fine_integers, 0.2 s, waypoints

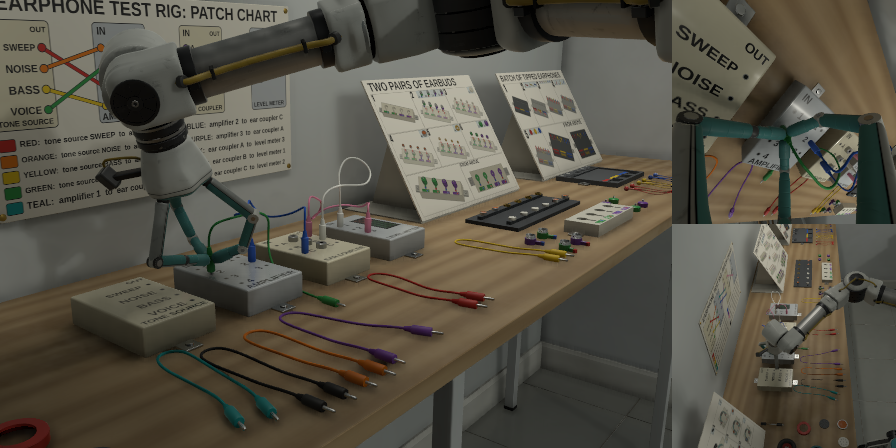R 735 -271 31, 7 -37 -93, 15 -92 37, 5, tips 0 -4 162, 9 6 165, -10 7 165. Base. Camera 67 282 318, 62 -75 -25, -77 -64 0
73518,-27060,3094,27506,2292,509,478,0,-412,16216,859,592,16533,-982,659,16527,0,0,0

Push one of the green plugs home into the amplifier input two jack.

73364,-27060,2047,27509,2321,402,0,0,383,15722,-737,-430,15562,718,-441,15527,5,-12,2
